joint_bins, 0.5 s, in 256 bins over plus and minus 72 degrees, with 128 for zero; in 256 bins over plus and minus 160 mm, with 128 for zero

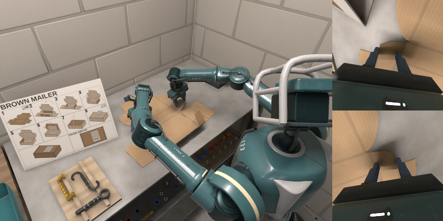R joints 102 6 -117 46 -76 88 -145, 613 -140 40, 2 -25 -97, 2 -97 25, 48. L joints 103 11 -118 53 -75 87 -139, 600 161 40, 0 25 -97, 5 -97 -25, 47. Torso joints 314. Base. Camera -59 533 825, 57 -48 -67, -65 -76 0

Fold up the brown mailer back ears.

127 144 135 138 132 119 123 103 127 145 134 139 132 119 123 101 128 128 128 128
